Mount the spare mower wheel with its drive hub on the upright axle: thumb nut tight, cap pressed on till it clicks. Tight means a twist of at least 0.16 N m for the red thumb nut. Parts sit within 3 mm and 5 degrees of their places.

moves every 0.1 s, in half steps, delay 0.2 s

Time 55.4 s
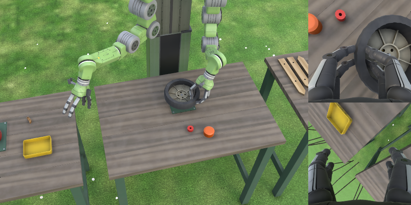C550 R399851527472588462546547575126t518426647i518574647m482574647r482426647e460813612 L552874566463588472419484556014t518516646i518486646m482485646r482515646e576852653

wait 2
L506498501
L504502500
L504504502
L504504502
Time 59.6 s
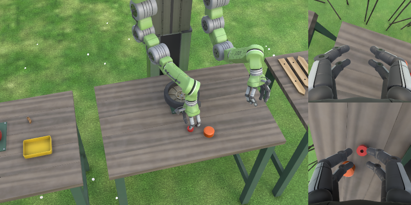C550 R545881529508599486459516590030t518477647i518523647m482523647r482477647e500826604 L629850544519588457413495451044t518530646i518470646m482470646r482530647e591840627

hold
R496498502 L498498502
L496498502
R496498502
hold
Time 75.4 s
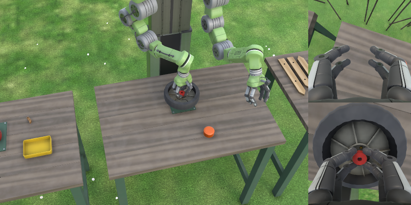C550 R533874577500600500415500447012t519487647i518515647m482514647r482488647e484829634 L628850544519588457413495451044t518530646i518470646m482470646r482530647e591840628

R498500502500562500500t500512495i500483493m500483492r500515492
R498500502498598500500t500515493i500480491m500479490r500520490
R498500502498614500500t500513494i500482492m500482492r500518491
R500498502500618500500e502508496
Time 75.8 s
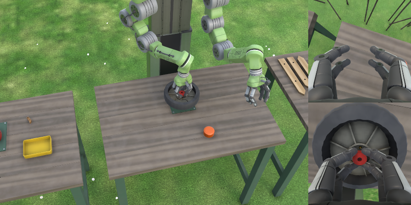C550 R533874577500600500402500480005t519490645i518511645m482510645r482491646e484832634 L628850543519588457413495451044t518530646i518470646m482470646r482530647e591840628

R500498502500620500500
R500498502500620500500e502500498
R500498502500618500500e500498500
R498498502500618500500e500496500
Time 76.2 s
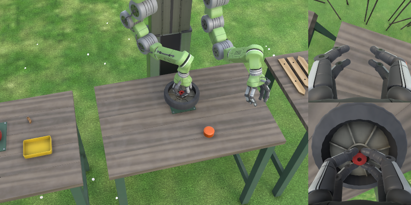C550 R533874577500600500419500559004t520491645i518511645m482509645r482491646e485834633 L628850544519588457413495451044t518530646i518470646m482470646r482530647e591839628

R498498502500618500500e502502498
R498498502500618500500e502502498
R498498502500620500500e502498498
R498498502500620500500e500496498
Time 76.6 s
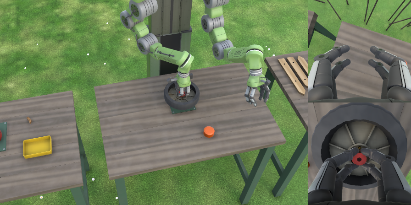C550 R534875577500600500488500599003t520491645i518510645m482509645r482491646e485834633 L628850544519588457413495451044t518530646i518470646m482470646r482530647e591839628

R498498502500618500500e502498498
R498498502500618500500e502500498
R498498502500618500500e502500498
R498498502500618500500e502500498
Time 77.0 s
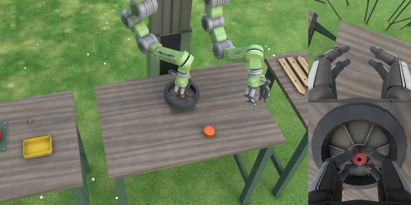C550 R534875577500600500566500575003t520491645i518510645m482509645r482491646e485834633 L628850544519588457413495451044t518530646i518470646m482470646r482530647e591839628

R498498502500618500500e500496498
R498498504500620500500e500498498
R498498504500620500500e500500498
R498498504500618500500e500502498
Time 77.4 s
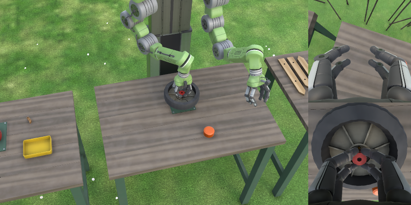C550 R534875577500600500600500502003t520491645i518511645m482509645r482491646e485834633 L628850543519588457413495451044t518530646i518470646m482470646r482530647e591839628

R498498504500618500500e500500498
R498498504500618500500e500500498
R498498504500620500500e500502498
R498498504500620498500
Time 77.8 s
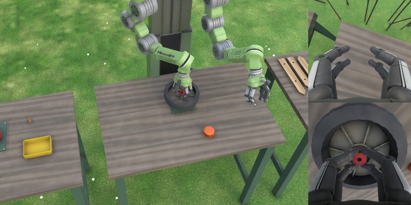C550 R533875577500600500569500428003t520491645i518511645m482509645r482491646e485834633 L628850543519588457413495451044t518530646i518470646m482470646r482530647e591839628

R500498504500618498500
R500498504500608500500
R500498504500568500500
hold
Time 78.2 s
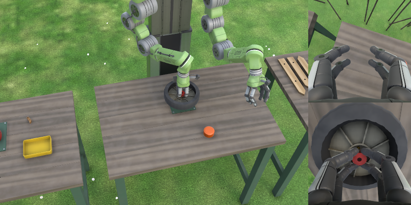C550 R533875577500600500495500400003t520491645i518511645m482509645r482491646e485838632 L628850543519588457413495451044t518530646i518470646m482470646r482530647e591839628

R500498502500504500500
hold
hold
hold
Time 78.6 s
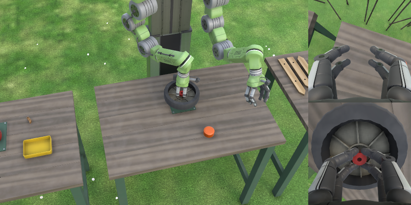C550 R533875577500600500483500401003t520491645i518511645m482509645r482491646e486838632 L628850544519588457413495451044t518530646i518470646m482470646r482530647e591839628

hold
R500496504
R500494504
Rt499505498i500490496m500490496r500511495
Rt499495500i500502499m500503499r500498499
Rt499488501i500510501m500511501r500489501
Rt499488501i500511501m500512501r500487501
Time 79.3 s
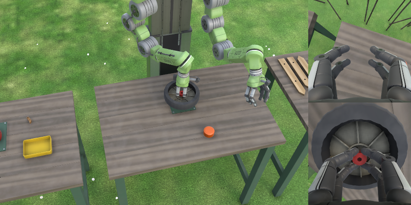C550 R533875577500600500483500401005t520490645i518511645m482510646r482490646e486838632 L628850543519588457413495451044t518530646i518470646m482470646r482530647e591839628

Rt499489501i500510501m500512501r500487501
Rt499497501i500505501m500507501r500494501
Ri500501500m500502500r500499500
R498500500500492500500i500499500m500499500
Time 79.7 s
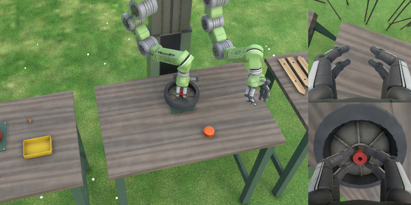C550 R534874578500600500483500401029t519477646i518522646m482522646r482477647e486838632 L628850544519588457413495451044t518530646i518470646m482470646r482530647e591839628

R498500502500454500500t500501500r500502500
R498500502500412500500e495478505 Le500502500
R498498502500390500500m500499500
R500498502500384500500
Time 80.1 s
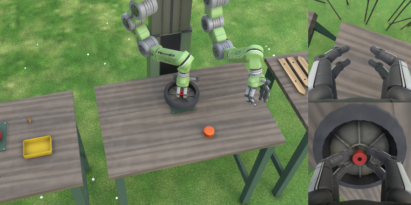C550 R533874577500600500504500400028t518478647i518522646m482523646r482478647e485836632 L628850543519588457413495451044t518530646i518470646m482470646r482530647e591840628

R500500502500384500500
R498498500500384500500
R498498502500384500500
R500498502500384498500e498492502
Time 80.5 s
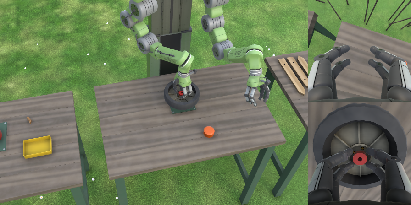C550 R534874577500600500575500434028t518478647i518522646m482522646r482478647e484831633 L628850544519588457413495451044t518530646i518470646m482470646r482530647e591840628

R500500502500382500500
R498498502500384500500e500498498
R498498502500384500500e502502498
R498500502500384500500e502506498 Le500498500
